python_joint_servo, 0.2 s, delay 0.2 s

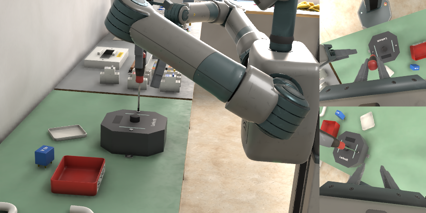R joints -40 102 58 139 -72 70 50, 419 -298 980, 22 34 -91, 18 -93 -31, 58. L joints 116 -7 -82 84 -65 97 -95, 459 -179 1086, 0 0 -100, 16 99 0, 29. Torso joints 589. Base. Camera 277 1380 1512, 7 -94 -34, -99 -9 5
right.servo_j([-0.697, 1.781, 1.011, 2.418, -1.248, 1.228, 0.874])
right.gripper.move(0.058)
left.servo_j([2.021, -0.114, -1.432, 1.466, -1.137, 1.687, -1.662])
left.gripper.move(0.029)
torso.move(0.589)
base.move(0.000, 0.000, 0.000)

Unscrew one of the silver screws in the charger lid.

right.servo_j([-0.698, 1.780, 1.010, 2.417, -1.249, 1.227, 0.872])
left.servo_j([2.135, -0.111, -1.587, 1.459, -1.010, 1.554, -0.664])
left.gripper.move(0.000)
